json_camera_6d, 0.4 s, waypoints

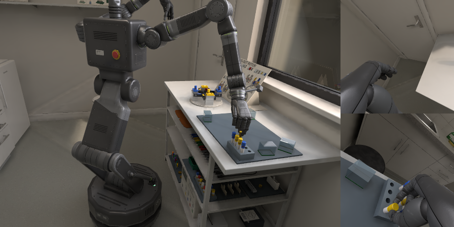R 307 79 954, -4 91 41, 8 41 -91, 4, tips 15 33 124, 16 59 125, 6 44 67, -9 40 58, -21 39 53. L -12 -655 1527, -4 91 41, -41 36 -84, 96, tips 15 12 123, 21 -106 124, 4 -106 125, -13 -107 122, -28 -104 102. Base. Camera 1367, 4 -91 -41
{"right": {"position": [0.307, 0.079, 0.954], "rotation": [0.996, 0.000, 0.092, 0.084, 0.412, -0.907], "gripper": 0.004, "thumb": [0.015, 0.033, 0.124], "index": [0.016, 0.059, 0.125], "middle": [0.006, 0.044, 0.067], "ring": [-0.009, 0.040, 0.058], "little": [-0.021, 0.039, 0.053]}, "left": {"position": [-0.012, -0.655, 1.527], "rotation": [0.913, 0.197, -0.357, -0.406, 0.362, -0.839], "gripper": 0.096, "thumb": [0.015, 0.012, 0.123], "index": [0.021, -0.106, 0.124], "middle": [0.004, -0.106, 0.125], "ring": [-0.013, -0.107, 0.122], "little": [-0.028, -0.104, 0.102]}, "base": [0.000, 0.000, 0.000]}

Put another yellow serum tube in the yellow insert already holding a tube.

{"right": {"position": [0.307, 0.068, 0.950], "rotation": [0.995, 0.000, 0.101, 0.092, 0.413, -0.906], "gripper": 0.000, "thumb": [0.016, 0.043, 0.121], "index": [0.018, 0.049, 0.122], "middle": [0.006, 0.044, 0.063], "ring": [-0.010, 0.042, 0.056], "little": [-0.021, 0.040, 0.053]}, "left": {"position": [-0.011, -0.654, 1.527], "rotation": [0.913, 0.199, -0.355, -0.405, 0.360, -0.841], "gripper": 0.096, "thumb": [0.015, 0.012, 0.123], "index": [0.021, -0.106, 0.124], "middle": [0.004, -0.106, 0.125], "ring": [-0.013, -0.107, 0.122], "little": [-0.028, -0.104, 0.102]}, "base": [0.000, 0.000, 0.000]}
